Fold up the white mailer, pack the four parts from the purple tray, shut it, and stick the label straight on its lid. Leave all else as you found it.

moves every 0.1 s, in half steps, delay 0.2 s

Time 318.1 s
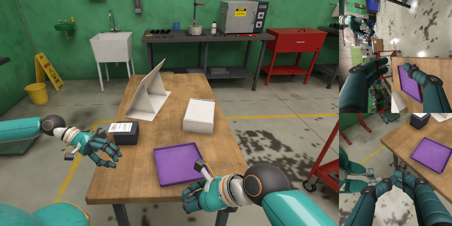C532 R511619328451577541565500576000t500495645i512504647m488504646e557576232 L453624369585544471458590512031t500525645i512476646m488476647e329602373

B499507496
B500504497
hold
B499502499
B498505497
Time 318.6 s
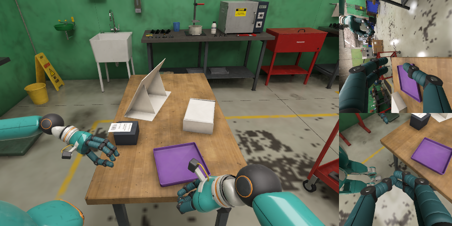C532 R509619328452577542566500575000t500495645i512504647m488504646e553576231 L451624370585544470458590512031t500525645i512476646m488476647e328602375

B497509494
B495514490
B493518487
B492522485
B491526483
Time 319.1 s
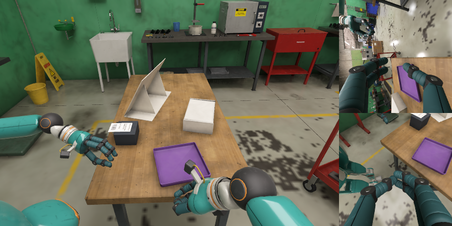C532 R505620327453577543568500573000t500495645i512504647m488504646e546576228 L448624370584544468458590514031t500525645i512476646m488476647e325602379

B491530480
B490533478
B489535477
B488536476
B487537475
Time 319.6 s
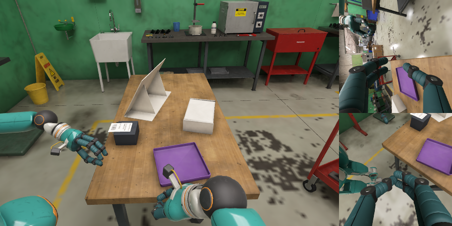C532 R492619325456577547573500568000t500495645i512504647m488504646e526576223 L438624372581544461459590517031t500525645i512476646m488476647e316602390

B487538474
B488538474
B488538474
B488537475
B488535476
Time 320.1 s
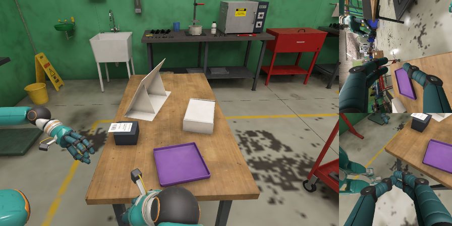C532 R475619323461577551580500561000t500495645i512504647m488504646e500576219 L427624375577544454461590521031t500525645i512476646m488476647e307602405

B489533478
B490530480
B491526482
B492523484
B494520487
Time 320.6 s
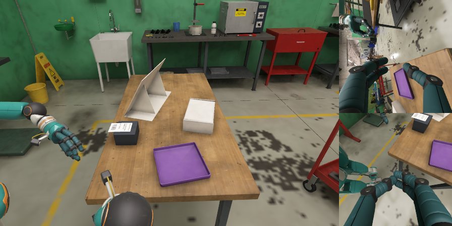C532 R461619322465577554584500554000t500495645i512504647m488504646e477576217 L417624379573544448463590524031t500525645i512476646m488476647e301602418

B495515490
B496511493
B498506496
B500503498
B501504497
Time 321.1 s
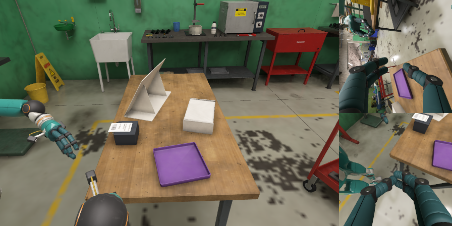C532 R455619323467577555586500551000t500495645i512504647m488504646e468576217 L413624381571544445464590525031t500525645i512476646m488476647e298602424

B502509493
B503516489
B505522486
B506527483
B507530480
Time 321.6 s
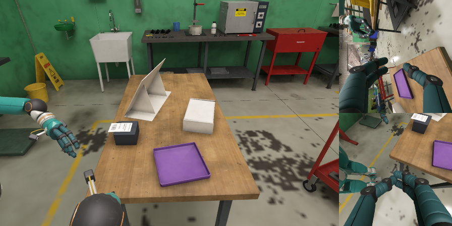C532 R453619325469577556588500548000t500495645i512504647m488504646e462576219 L413624384570544443465590526031t500525645i512476646m488476647e299602431

B508533478
B508535477
B508536477
B508535477
B508534477
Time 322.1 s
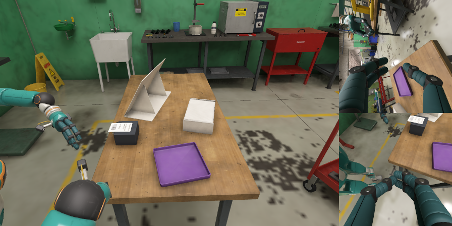C532 R447619333473577558591500541000t500495645i512504647m488504646e447576227 L411624396565544438467590529031t500525645i512476646m488476647e301602451

B508532478
B507529481
B506525484
B505520487
B503514490
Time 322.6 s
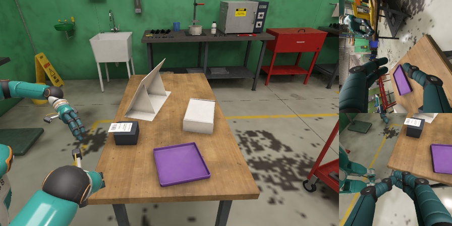C532 R442619342478577560594500534000t500495645i512504647m488504646e434576235 L411624407560544433469590531031t500525645i512476646m488476647e306602470

B502509494
hold
hold
hold
hold
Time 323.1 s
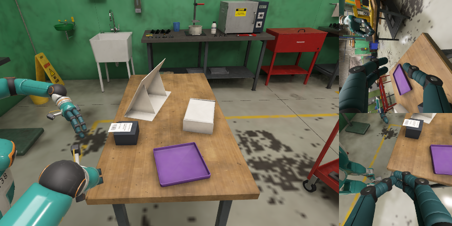C532 R440619344479577560595500532000t500495645i512504647m488504646e430576238 L411624409558544432470590532031t500525645i512476646m488476647e307602475

hold
hold
hold
hold
hold
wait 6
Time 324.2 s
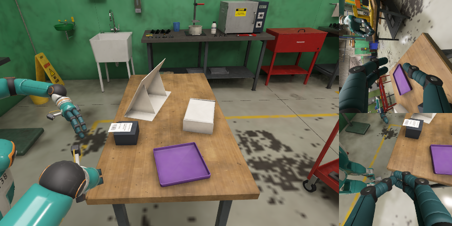C532 R441619344479577560595500532000t500495645i512504647m488504646e430576237 L411624409558544432470590532031t500525645i512476646m488476647e307602475

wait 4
L497512539500494500500t500499500m500501500
L493526578499488497500t500496499i500503499m500503499
L492532596499486497500t500497500i500503500m500503500
L493530595499486497500t500497499m500503499
L494530593501486498500t500493498i500505499m500506499
L494532593500484500500t500499500i500501500m500501500e471508491
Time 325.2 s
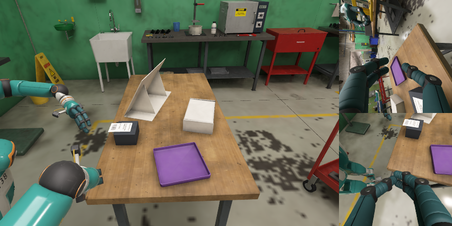C532 R440619344479577560595500532000t500495645i512504647m488504646e430576237 L410630428565542437469591528026t500522645i512478646m488479646e298604473

L494530593498484499500t500496499i500503499m500503499e477508492
L492530594499486497500t500504502i500499501m500497501
L492534594501486498500
L494530593501486498500i500498501
L494530593501484498500
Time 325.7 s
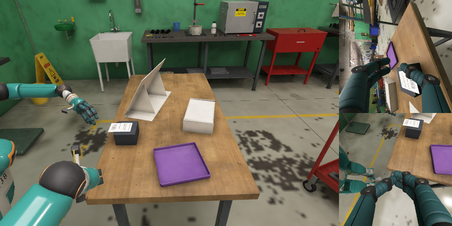C532 R441620344479577560595500532000t500495645i512504647m488504646e430576237 L408638453574541446466591524023t500521645i512480646m488480646e292608471

L494528586501486498500e502514496
L496516553500492500500e504504500
L501506519500496500500
hold
hold
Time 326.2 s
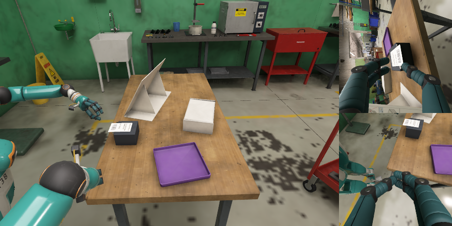C532 R441619344479577560595500532000t500495645i512504647m488504646e430576237 L407643471579540454465591521026t500522646i512479647m488479646e293611470

hold
hold
hold
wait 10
L506518497492500486500
L512536495485500473500
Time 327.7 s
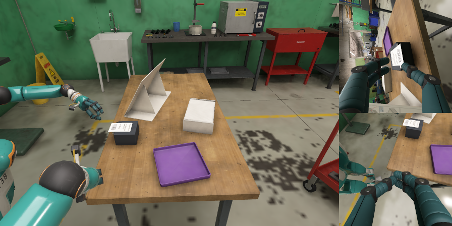C532 R441619344479577560595500532000t500495645i512504647m488504646e430576237 L407644470579541454465591521026t500522646i512479647m488479646e292611470

L513548493481500469500
L515544494481500469500
L519540490482500470500
L524536486485500473500
L528526483489500483500
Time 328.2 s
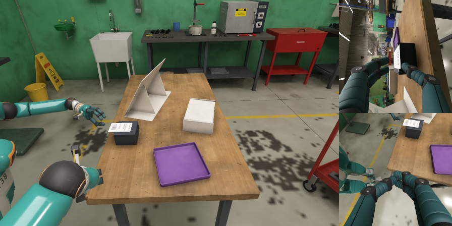C532 R440619344479577560595500532000t500495645i512504647m488504646e430576237 L411654469586511449491599505026t500522646i512479647m488479646e300633458

L528514483494500490500
L529504484e523506495
L529502481e519502499
L530500482e519502499
L528502483e517504498
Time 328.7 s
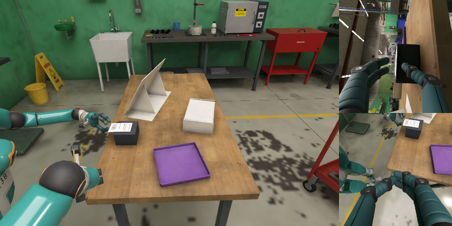C532 R441619344479577560595500532000t500495645i512504647m488504646e430576237 L419657464586500449500600500026t500522646i512479647m488479646e309639454

L517500489
hold
hold
hold
hold
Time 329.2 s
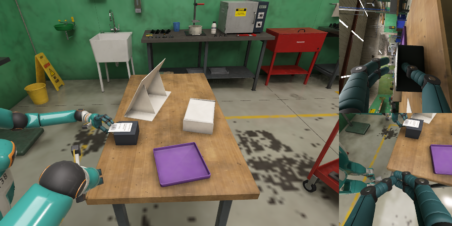C532 R441619344479577560595500532000t500495645i512504647m488504646e430576237 L423657462586500449500600500026t500522646i512479647m488479646e311639453

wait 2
Lt500495500i500504500m500504500
Lt500494500i500505500m500505500
Lt500494500i500505500
Lt500494500i500505500m500505500
Lt500494500i500505500m500505500
Lt500494500i500505500m500505500
Lt500494500i500505500m500505500
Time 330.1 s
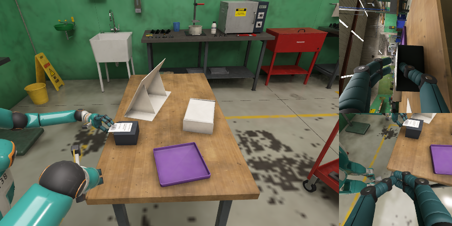C532 R441619344479577560595500532000t500495645i512504647m488504646e430576237 L423657462586500449500600500012t500514646i512485647m488485647e311639453

Lt500494500i500505500m500505500
Li500505500m500505500
Li500505500m500505500
Lt500498499i500502499m500503500
Lt500494497i500504498m500502498
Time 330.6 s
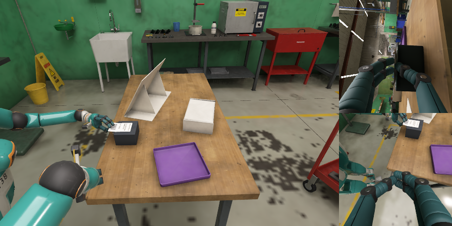C532 R441619344479577560595500532000t500495645i512504647m488504646e430576237 L423657462586500449500600500000t500507646i512491647m488491647e311639453

Lt500490495i500506497m500504497
Lt500488494i500508496m500506496
Lt500489495
Lm500506498
hold
hold
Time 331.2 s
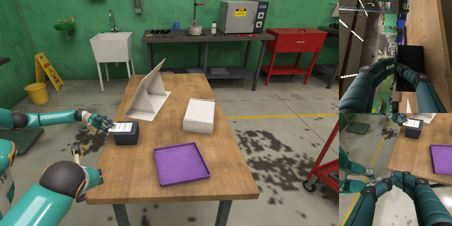C532 R441619344479577560595500532000t500495645i512504647m488504646e430576237 L423657462586500449500600500000t500505645i512492646m488493646e311639453

hold
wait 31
L499484502
L497464501
L495442502
L489430499
